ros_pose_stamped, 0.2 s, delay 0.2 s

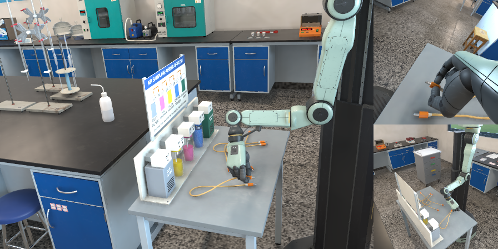R 345 -220 71, -23 18 -96, 91 40 -14, 0, tips 23 43 128, 25 69 131, 8 54 76, -13 51 67. Base. Camera 1372 593 895, -61 -69 -39, -72 69 -9
pose: {position: {x: 0.3453, y: -0.2197, z: 0.0708}, orientation: {x: -0.548, y: -0.823, z: -0.013, w: 0.148}}
gripper: {position: 0.0000}
thumb: {thumb_x: 0.0228, thumb_y: 0.0428, thumb_z: 0.1280}
index: {index_x: 0.0252, index_y: 0.0690, index_z: 0.1307}
middle: {middle_x: 0.0078, middle_y: 0.0537, middle_z: 0.0759}
ring: {ring_x: -0.0133, ring_y: 0.0507, ring_z: 0.0673}
base: {forward: 0.0000, left: 0.0000, turn_left: 0.000}

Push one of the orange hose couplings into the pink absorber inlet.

pose: {position: {x: 0.3395, y: -0.2440, z: 0.0855}, orientation: {x: -0.665, y: -0.727, z: 0.001, w: 0.172}}
thumb: {thumb_x: 0.0247, thumb_y: 0.0644, thumb_z: 0.1156}
index: {index_x: 0.0288, index_y: 0.0471, index_z: 0.1161}
middle: {middle_x: 0.0078, middle_y: 0.0532, middle_z: 0.0762}
ring: {ring_x: -0.0132, ring_y: 0.0504, ring_z: 0.0677}
